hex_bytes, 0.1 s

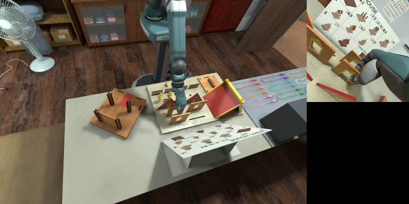R 191 671 408, -5 100 -1, 26 0 -96, 12, tips 15 28 125, 15 65 126, 6 44 74. Base. Camera 1588, 7 84 54, 100 -8 0

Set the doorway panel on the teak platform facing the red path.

800800800800800800EE980084A8008057BF800800800800800800800
